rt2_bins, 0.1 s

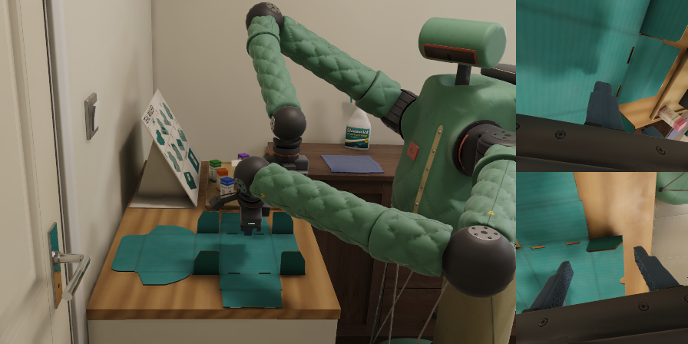R 593 74 96, 2 1 -100, -99 10 -2, 80. L 696 126 49, -10 -49 -87, -17 -85 50, 0. Camera 1033 1337 647, -27 -90 -33, -96 27 4

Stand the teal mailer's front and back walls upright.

0 128 127 118 127 129 125 69 128 128 128 128 128 128 255
